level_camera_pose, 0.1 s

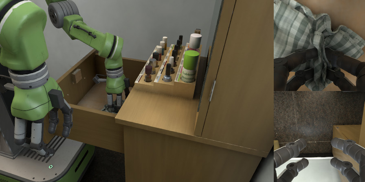R -182 353 322, 0 100 0, 30 0 95, 37, tips 19 -27 147, 18 27 147, -18 26 147, -18 -27 146. L -58 537 647, 10 99 -5, 30 2 95, 3, tips 19 11 144, 18 -7 143, -18 -10 143, -18 12 143. Base. Camera 564, 1 57 82, 100 -1 0
R454588330500600500530500595037t500500500i500500500m500500500r500500500 L486634412510599495530502595003t500500500i500500500m500500500r500500500 B500500500

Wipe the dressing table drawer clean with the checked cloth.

L496633407533593485530504595000t500474485i500535477m500534478r500465479
